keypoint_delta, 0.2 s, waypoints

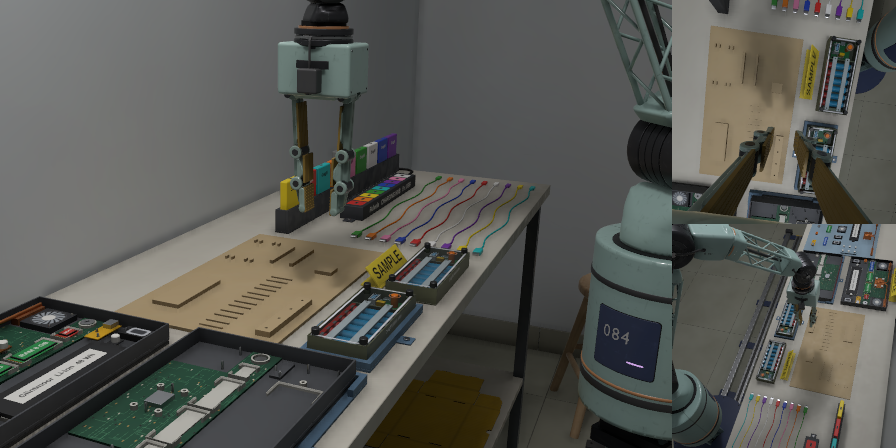R -17 307 1214, 0 100 0, 92 0 -40, 40. Base. Camera 1299, 1 28 96, 100 -2 0

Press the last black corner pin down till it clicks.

R499499501499500500499500500 B500500500
